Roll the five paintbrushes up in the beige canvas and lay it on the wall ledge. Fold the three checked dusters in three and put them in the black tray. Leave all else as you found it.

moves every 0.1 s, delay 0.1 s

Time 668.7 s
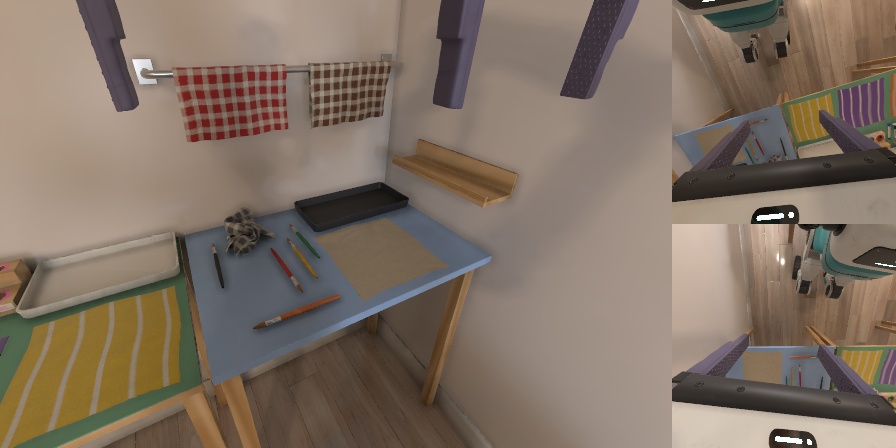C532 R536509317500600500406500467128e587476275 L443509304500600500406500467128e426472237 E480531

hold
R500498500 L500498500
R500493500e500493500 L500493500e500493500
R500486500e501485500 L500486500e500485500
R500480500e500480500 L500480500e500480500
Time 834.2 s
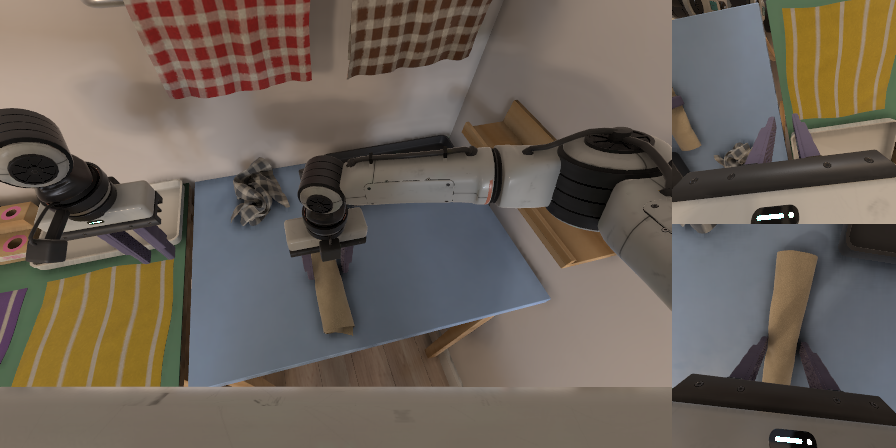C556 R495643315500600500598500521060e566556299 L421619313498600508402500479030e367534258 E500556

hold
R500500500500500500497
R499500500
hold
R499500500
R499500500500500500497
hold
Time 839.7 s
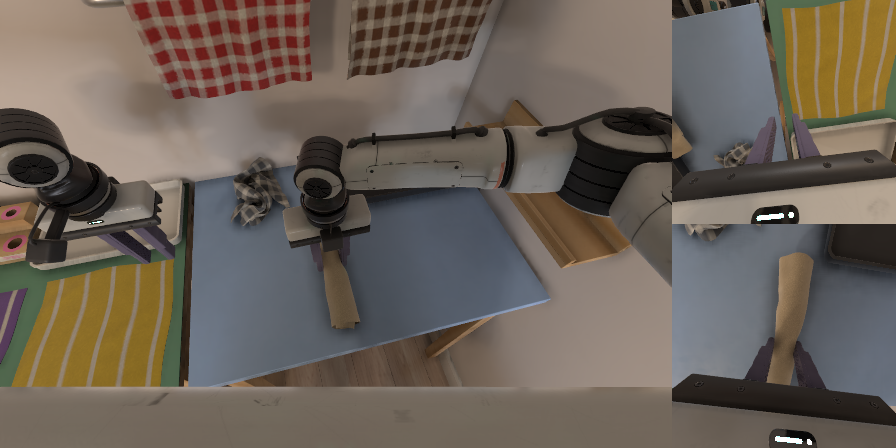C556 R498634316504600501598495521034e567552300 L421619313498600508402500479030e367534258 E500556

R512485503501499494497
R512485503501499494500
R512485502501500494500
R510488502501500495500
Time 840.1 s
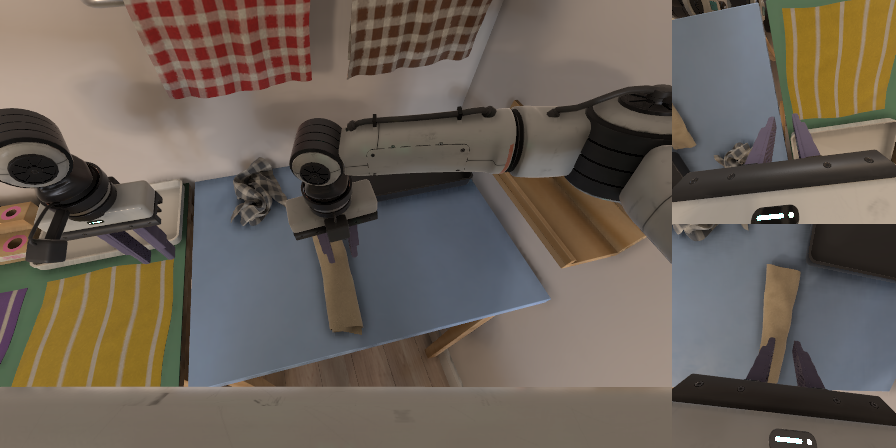C556 R503627317513599503597486521030e567547301 L421619313498600508402500479030e367534258 E500556

R505495501501500498497
hold
R500500500500500500497
hold
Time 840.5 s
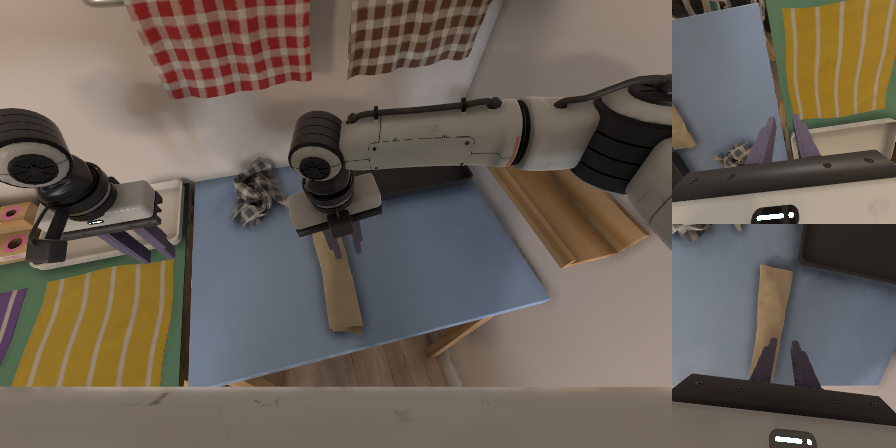C556 R505625317516599504596484521023e567545302 L421619313498600508402500479030e367534258 E500556

hold
hold
hold
hold
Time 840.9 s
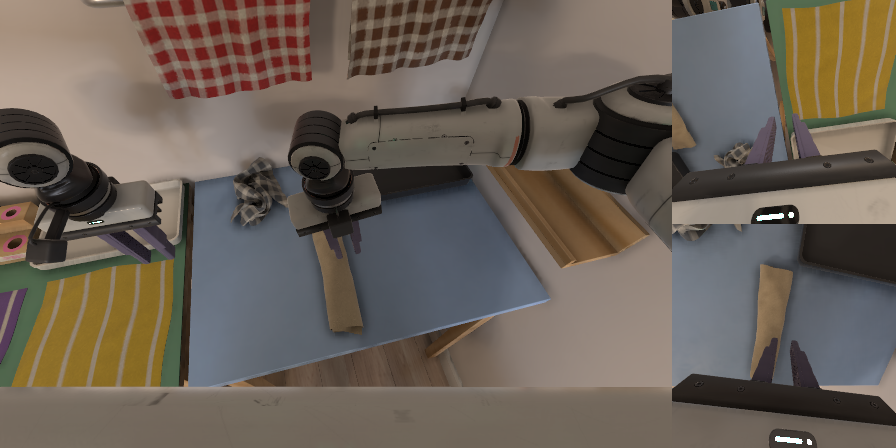C556 R505625317516599504596484521024e567545302 L421619313498600508402500479030e367534258 E500556

hold
hold
hold
hold
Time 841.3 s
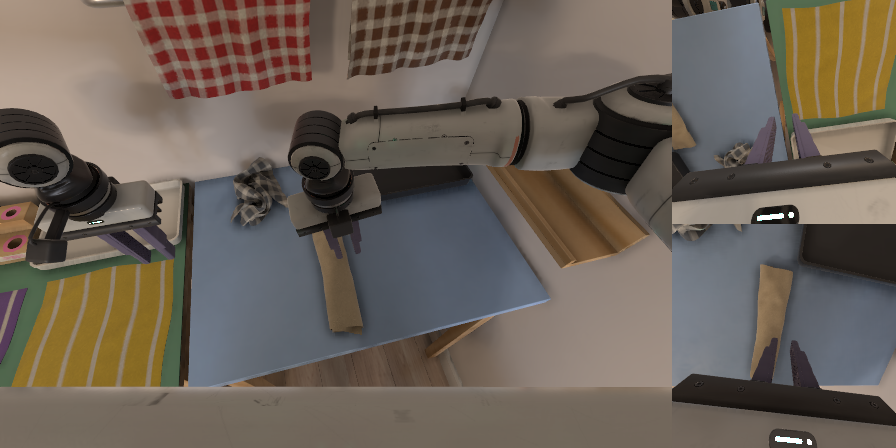C556 R505625317516599504596484521024e567545302 L421619313498600508402500479030e367534258 E500556

hold
hold
hold
hold
hold
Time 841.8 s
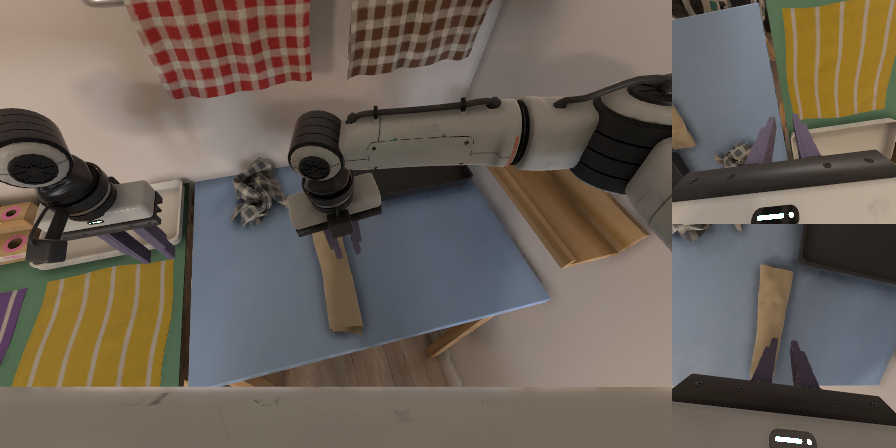C556 R505625317516599504596484521024e567545302 L421619313498600508402500479030e367534258 E500556

hold
hold
hold
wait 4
R499502500500500501503
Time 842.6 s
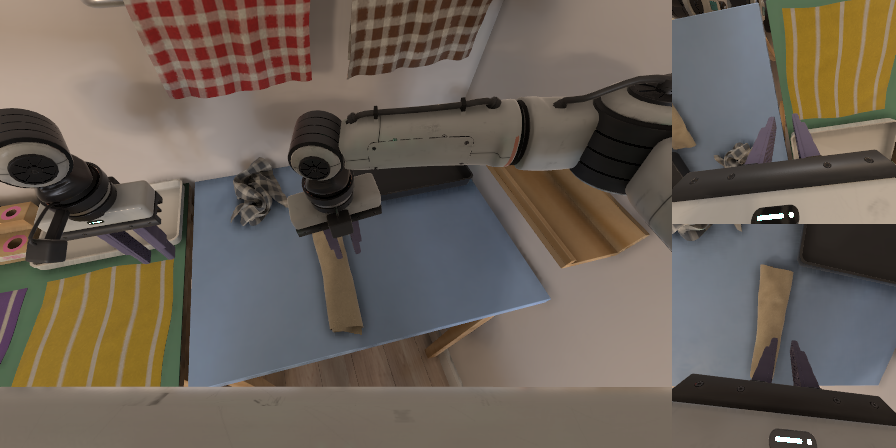C556 R505625317516599504596484521024e567545302 L421619313498600508402500479030e367534258 E500556

R498503499500500502521
R497506499499501503500
R495509499499501505540
R493512498499501506500
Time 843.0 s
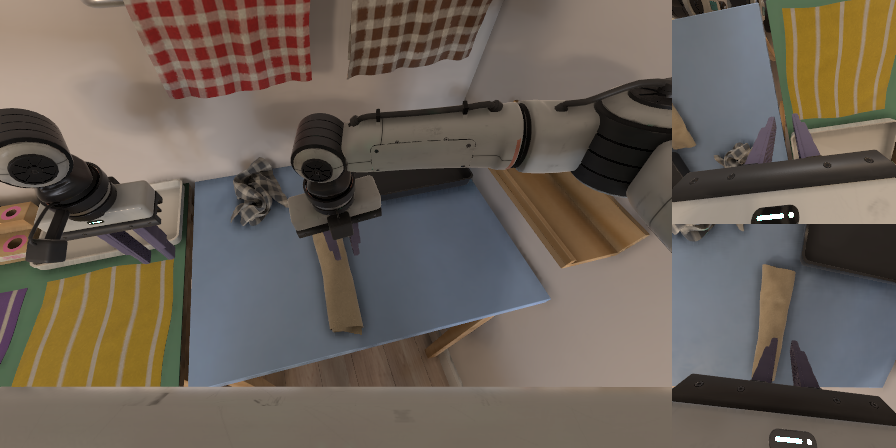C556 R504626317513599503597486521024e568546301 L421619313498600508402500479030e367534258 E500556

R492513498498501507540
R493513498498501506523
R494513498499501505500
R495511499499500504500
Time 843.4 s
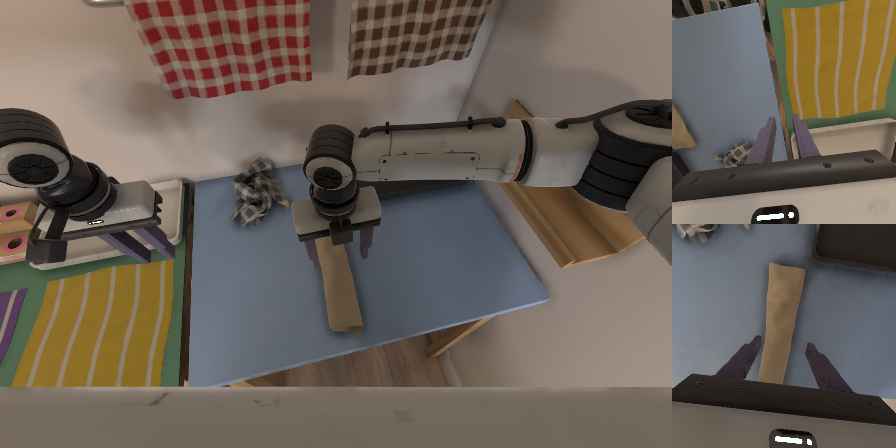C556 R501632316504600501598496520082e571551300 L421619313498600508402500479030e367534258 E500556

R497510499
R498510500500500501500
R498510500
R499509500
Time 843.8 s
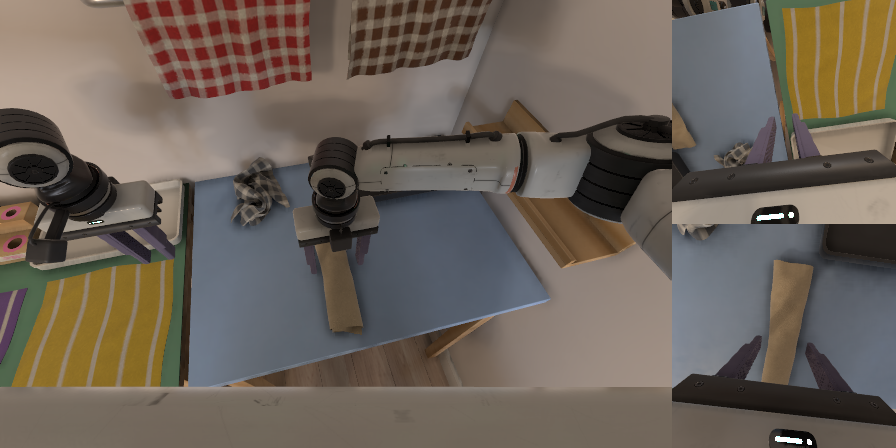C556 R500637316500600500598500520082e571554299 L421619313498600508402500479030e367534258 E500556

R500508500
R500507500
R500506500
R500506499
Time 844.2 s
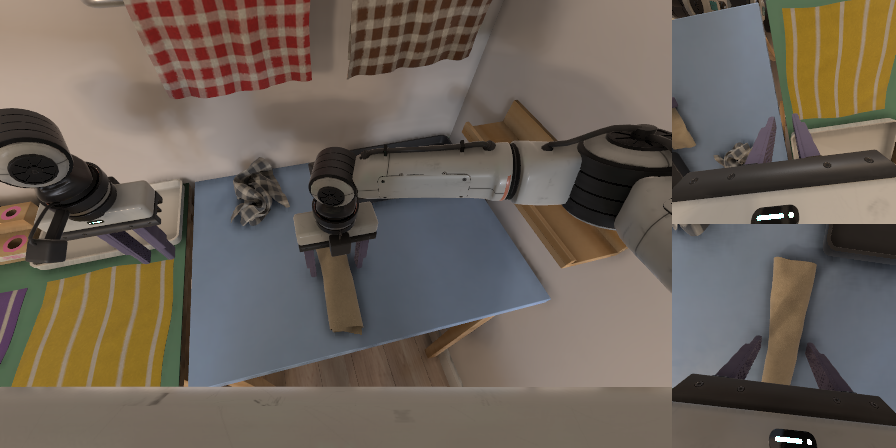C556 R499640316500600500598500519082e570556299 L421619313498600508402500479030e367534258 E500556

R500505499
R500504500
R500503501
R500502500
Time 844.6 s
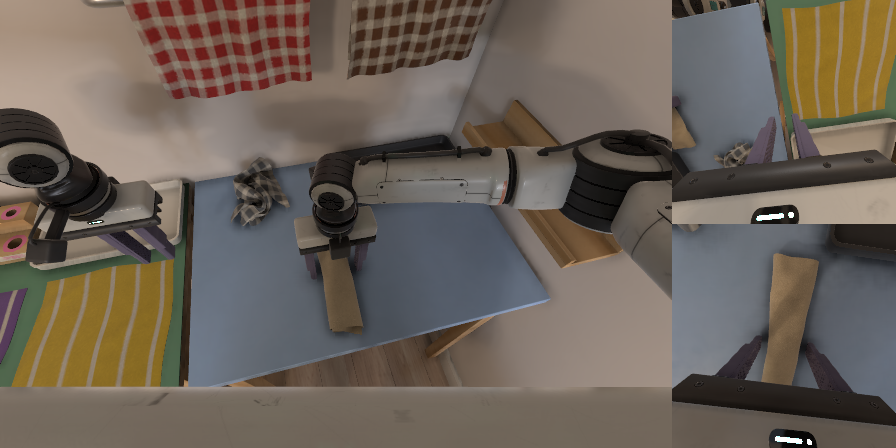C556 R499643316500600500598500519082e570557298 L421619313498600508402500479030e367534258 E500556

R500501500
hold
hold
R500500500500500500494
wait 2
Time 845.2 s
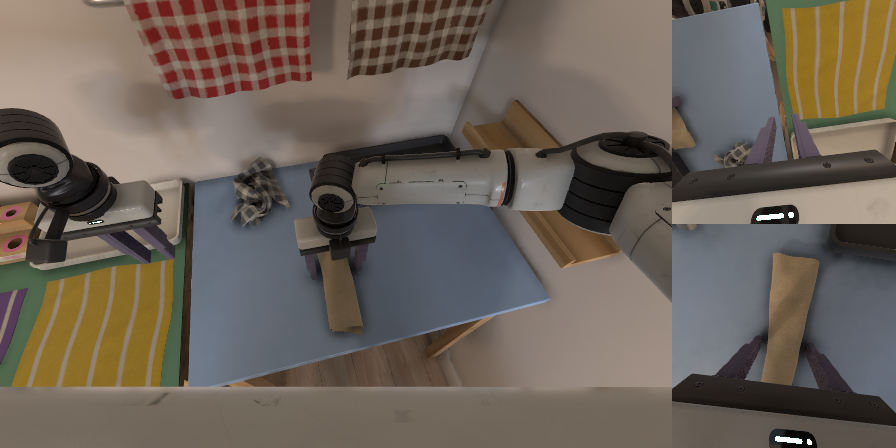C556 R499643316500600500598500519082e570557298 L421619313498600508402500479030e367534258 E500556

hold
hold
hold
R500500500500500500495
hold
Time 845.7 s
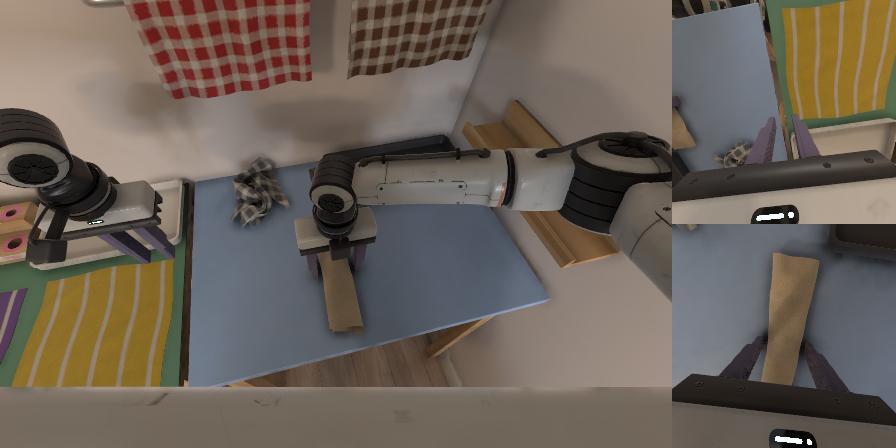C556 R499643316500600500598500519071e570557298 L421619313498600508402500479030e367534258 E500556

R499500500500500500495
hold
R500500500500500500495
hold
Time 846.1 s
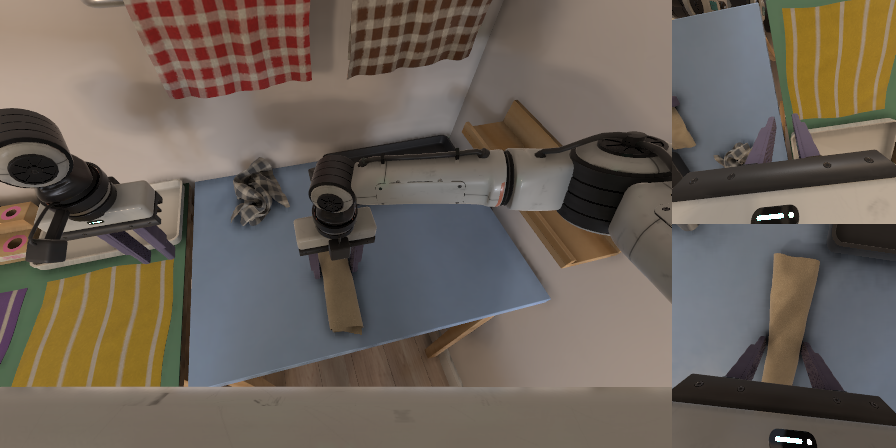C556 R499643316500600500598500519061e570557298 L421619313498600508402500479030e367534258 E500556

hold
hold
R500500500500500500495
hold
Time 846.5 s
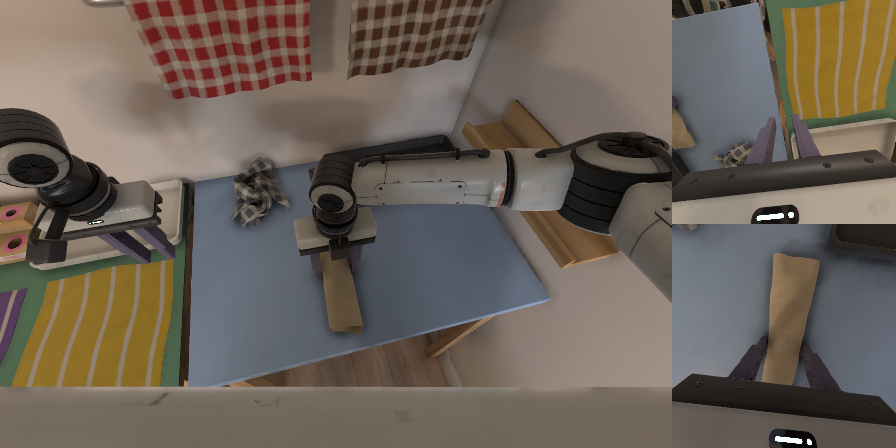C556 R499643316500600500598500519056e570557298 L421619313498600508402500479030e367534258 E500556

hold
hold
R499500500500500500495
hold
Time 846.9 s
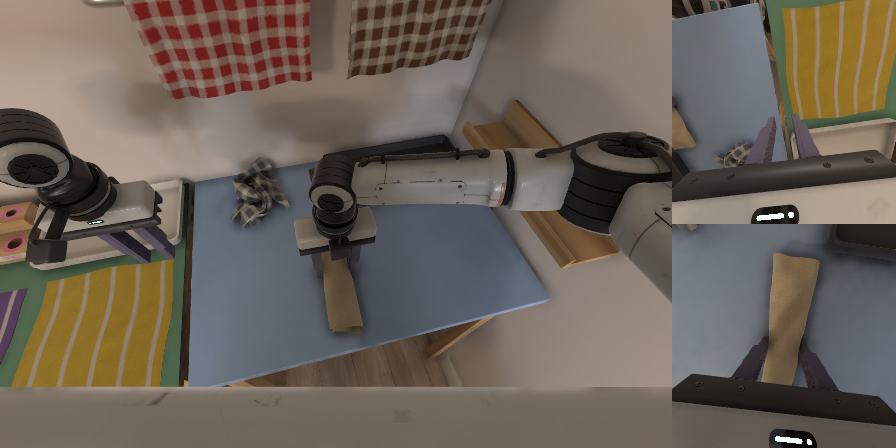C556 R499643316500600500598500519051e570557298 L421619313498600508402500479030e367534258 E500556

hold
hold
hold
hold
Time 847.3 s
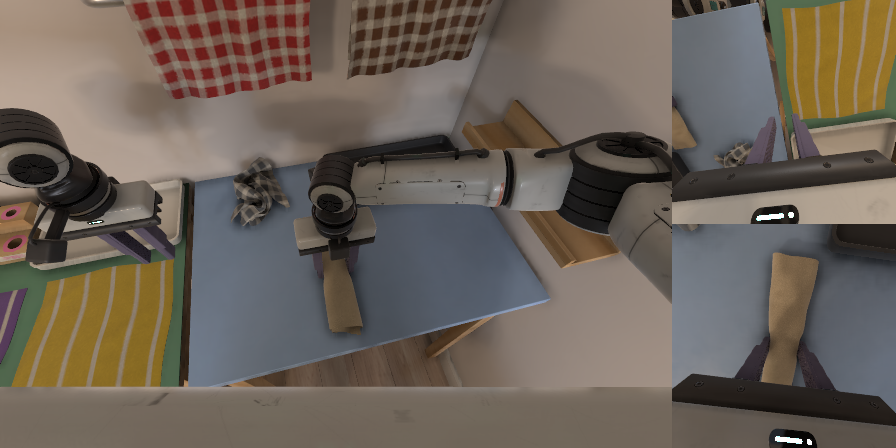C556 R499643316500600500598500519051e570557298 L421619313498600508402500479030e367534258 E500556

hold
hold
hold
hold
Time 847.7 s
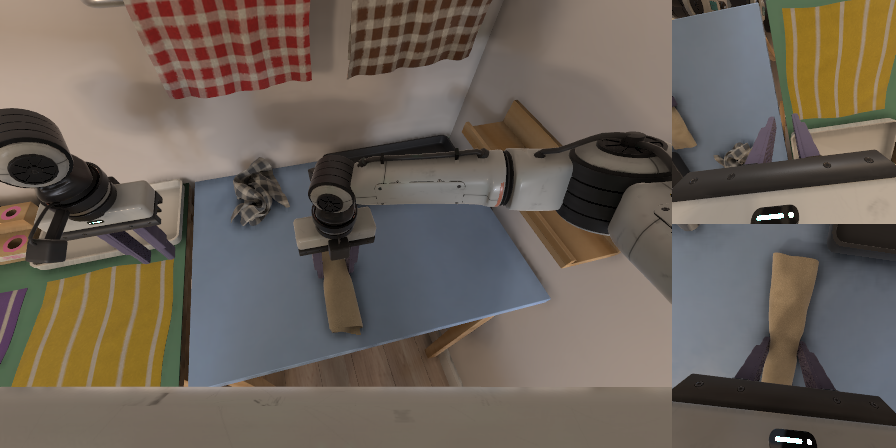C556 R499643316500600500598500519051e570557298 L421619313498600508402500479030e367534258 E500556

hold
hold
hold
hold
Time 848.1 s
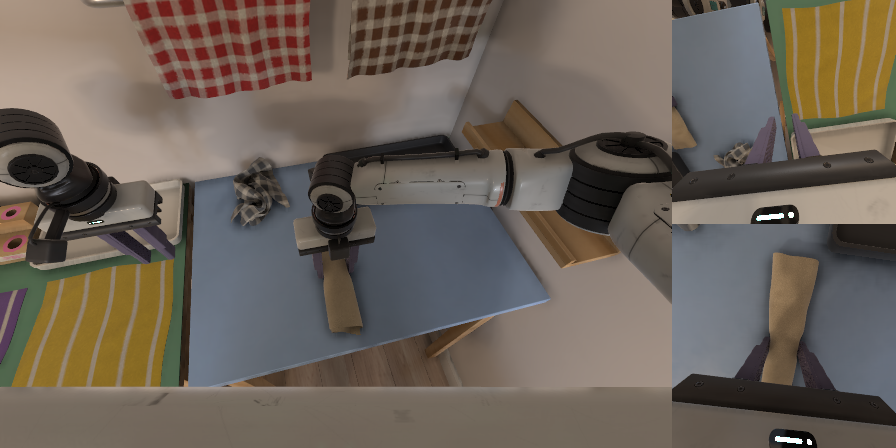C556 R499643316500600500598500519051e570557298 L421619313498600508402500479030e367534258 E500556

hold
hold
hold
hold
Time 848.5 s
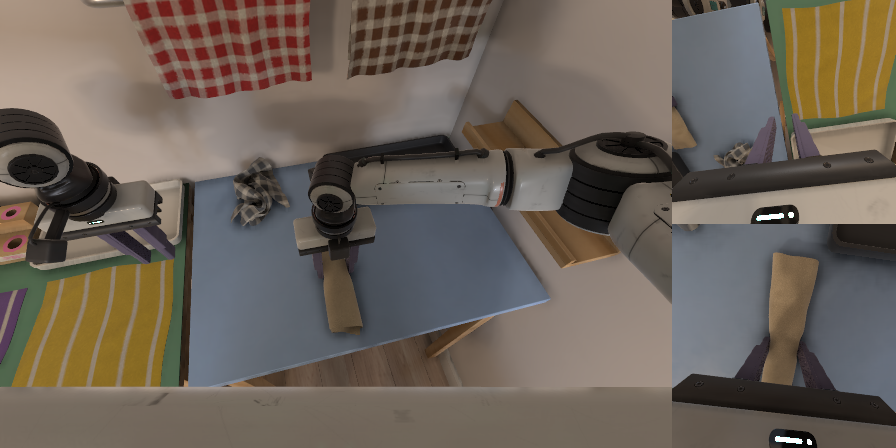C556 R499643316500600500598500519051e570557298 L421619313498600508402500479030e367534258 E500556

hold
hold
hold
hold
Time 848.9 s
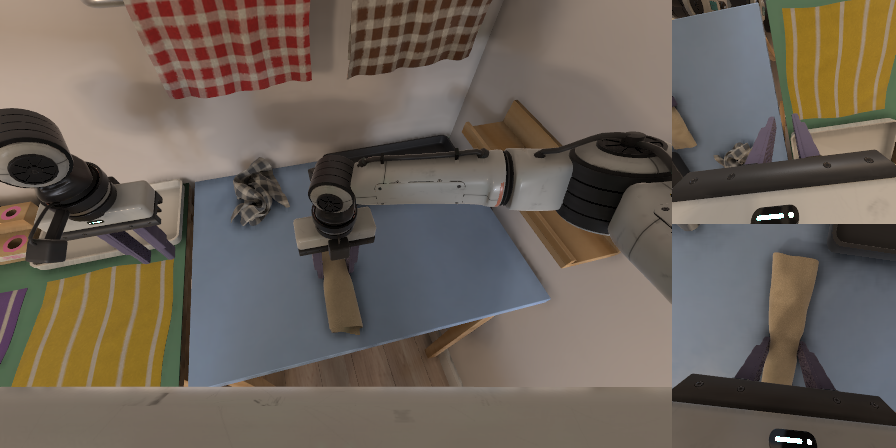C556 R499643316500600500598500519051e570557298 L421619313498600508402500479030e367534258 E500556

hold
hold
hold
hold
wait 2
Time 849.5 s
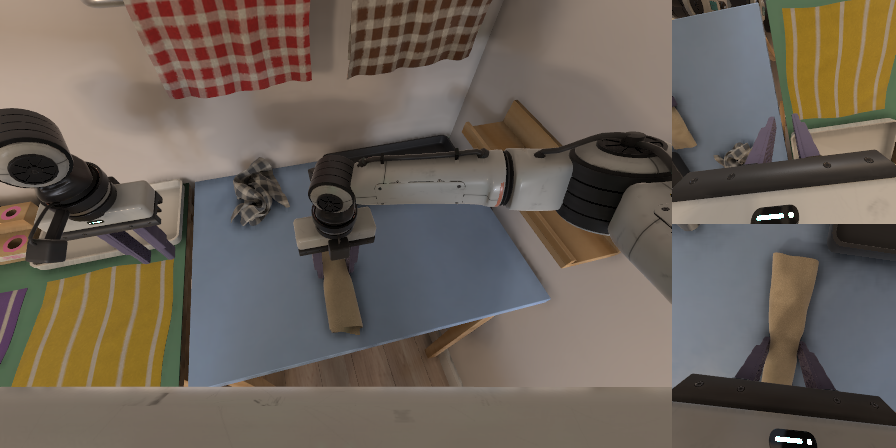C556 R499643316500600500598500519051e570557298 L421619313498600508402500479030e367534258 E500556

hold
hold
hold
hold
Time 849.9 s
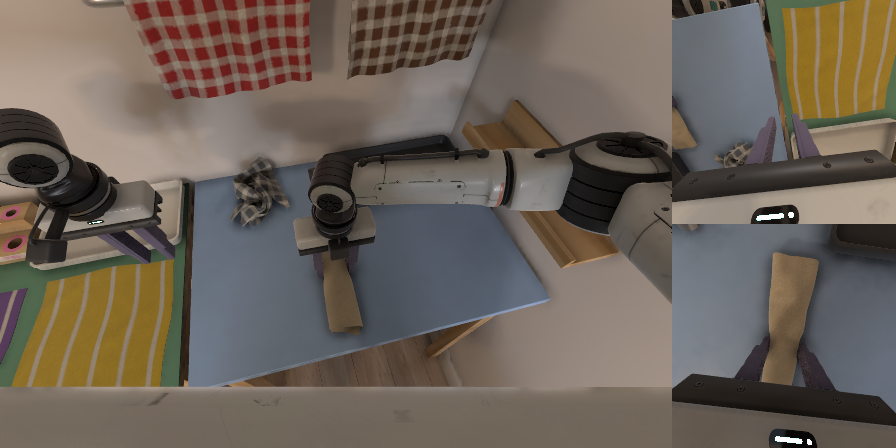C556 R499643316500600500598500519051e570557298 L421619313498600508402500479030e367534258 E500556

hold
hold
hold
hold
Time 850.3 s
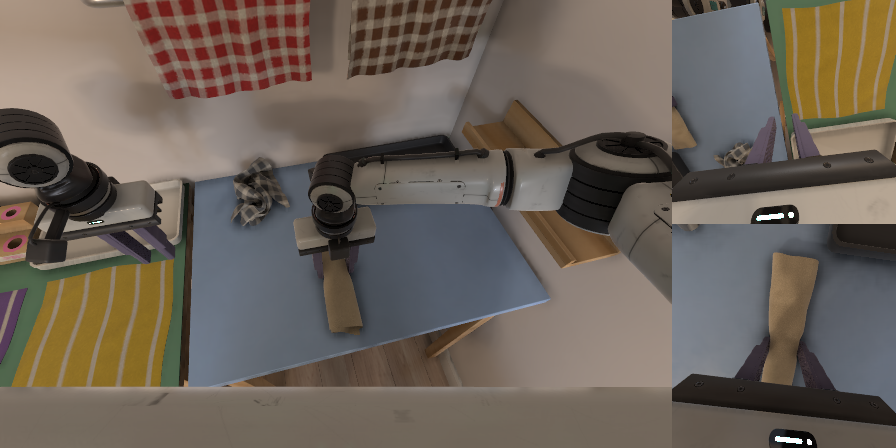C556 R499643316500600500598500519051e570557298 L421619313498600508402500479030e367534258 E500556

hold
hold
hold
hold
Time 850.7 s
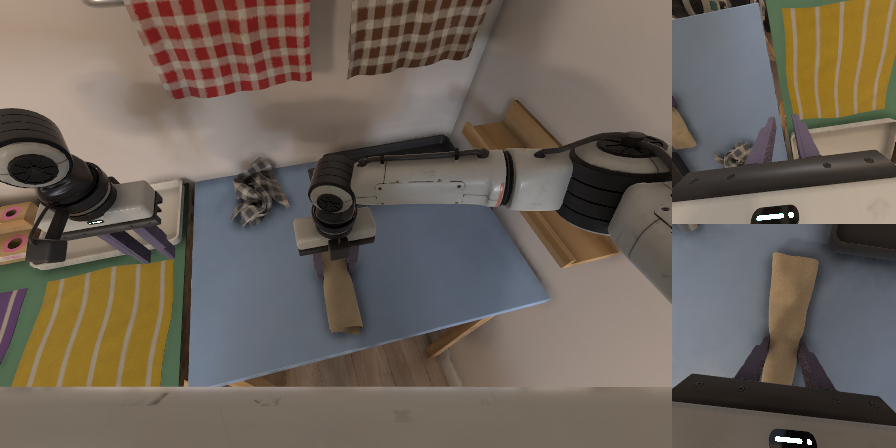C556 R499643316500600500598500519051e570557298 L421619313498600508402500479030e367534258 E500556

hold
hold
hold
hold
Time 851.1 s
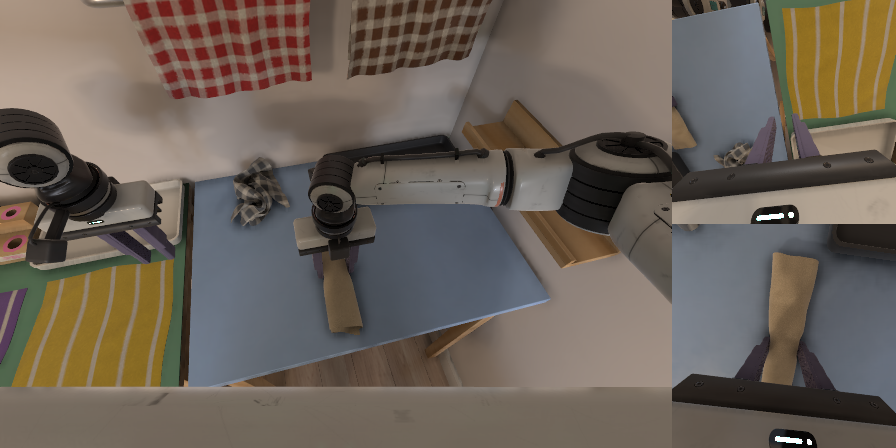C556 R499643316500600500598500519051e570557298 L421619313498600508402500479030e367534258 E500556

hold
hold
hold
hold
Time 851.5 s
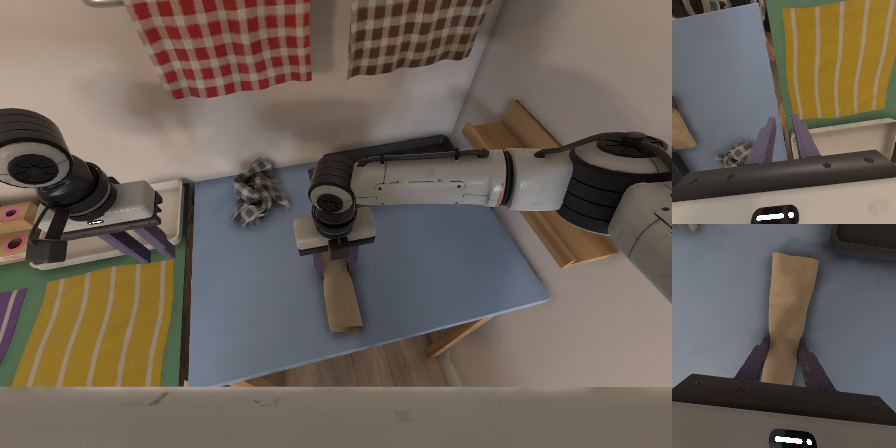C556 R499643316500600500598500519051e570557298 L421619313498600508402500479030e367534258 E500556

hold
hold
R500500500500500500494
hold
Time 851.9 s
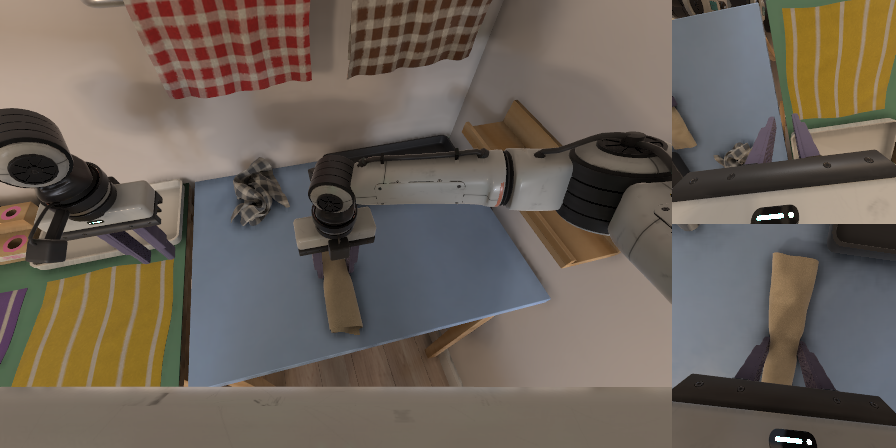C556 R499643316500600500598500519051e570557298 L421619313498600508402500479030e367534258 E500556

hold
hold
hold
hold
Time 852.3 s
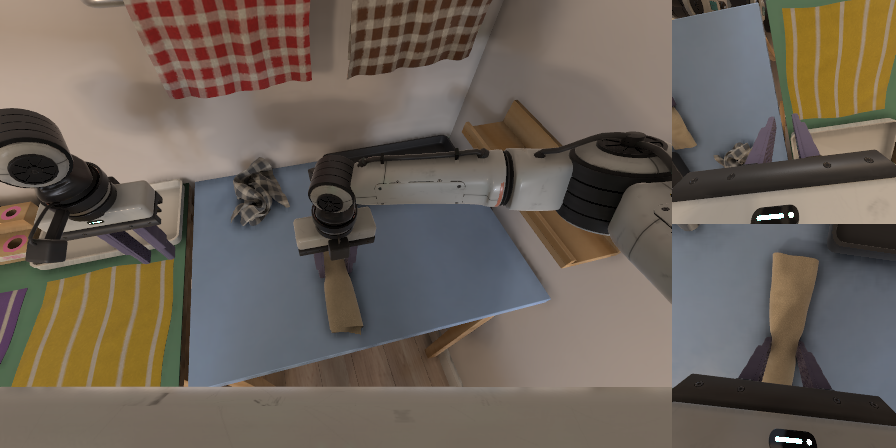C556 R499643316500600500598500519045e570557298 L421619313498600508402500479030e367534258 E500556

R500500500500500500495
hold
hold
hold
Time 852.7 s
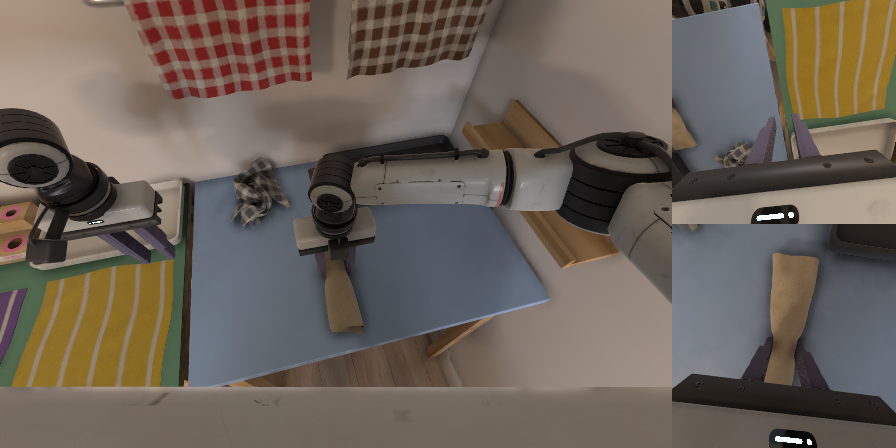C556 R499643316500600500598500519041e570557298 L421619313498600508402500479030e367534258 E500556

R500500500500500500495
hold
hold
hold
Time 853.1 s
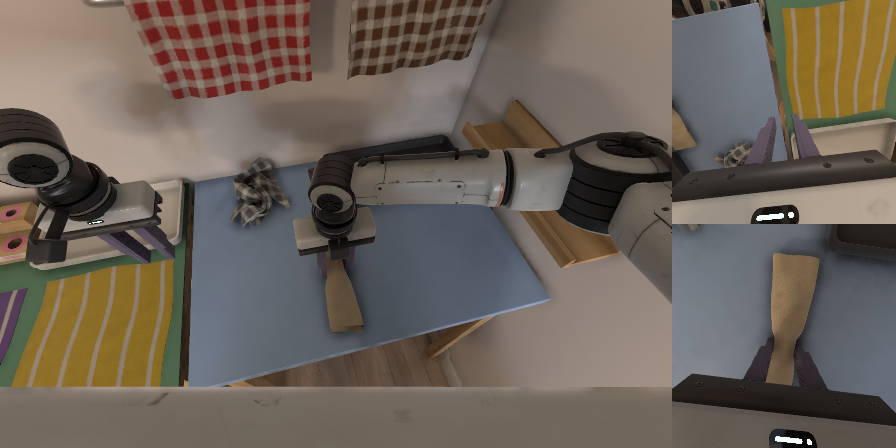C556 R499643316500600500598500519037e570557298 L421619313498600508402500479030e367534258 E500556

R500500500500500500495
hold
hold
hold
